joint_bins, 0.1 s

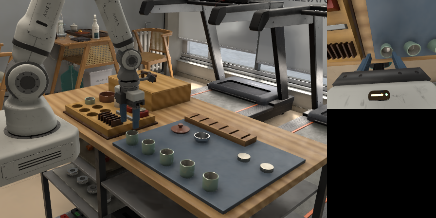R joints 20 17 143 2 20 -20, 354 -106 88, 0 1 -100, -3 -100 -1, 60. Torso joints 505. Base. Camera -321 -987 554, 64 68 -35, 73 -68 2

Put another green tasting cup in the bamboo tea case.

131 130 128 128 126 125 139 128 128 128 128
